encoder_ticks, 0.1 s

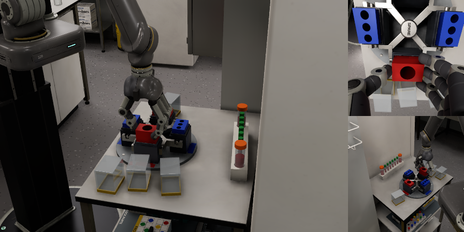R joints -7 35 -1 115 -6 34 -30, 545 51 965, 0 1 -100, 90 43 1, 58, tips 0 -38 176, 30 33 177, 0 43 179, -30 34 177. Torso joints 886. Base. Camera 1343 -735 1637, -57 65 -50, 76 65 -2
1972,2452,2034,3355,1978,2436,1702,58,0,-38,176,30,33,177,0,43,179,-30,34,177,886,0,0,2048

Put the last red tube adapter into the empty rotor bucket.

1975,2479,2038,3356,1989,2399,1709,43,0,-32,175,30,32,177,0,32,177,-30,34,177,886,0,0,2048
